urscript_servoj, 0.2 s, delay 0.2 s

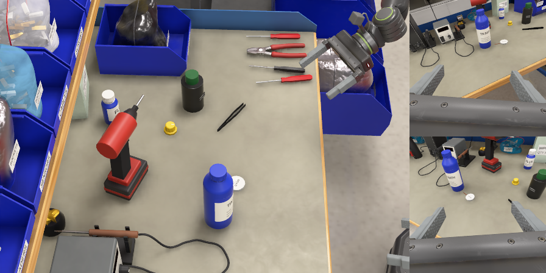R joints -35 58 135 -13 -46 -106, 385 -447 220, 87 -23 -43, -27 -96 -3, 110. L joints 20 -10 90 52 -69 104, 584 -40 198, 42 -85 -31, -90 -34 -27, 110. Torso joints 870. Camera 1332 245 1387, -41 -49 -77, -75 66 -2
servoj([-0.6048, 1.0057, 2.3582, -0.2235, -0.8008, -1.8534]) # right
rq_move(0) # right
servoj([0.3556, -0.1703, 1.5647, 0.9024, -1.1985, 1.8100]) # left
rq_move(0) # left
set_torso([0.870])

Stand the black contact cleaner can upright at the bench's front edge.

servoj([-0.4410, 0.7918, 2.3072, -0.2339, -1.0808, -1.9648]) # right
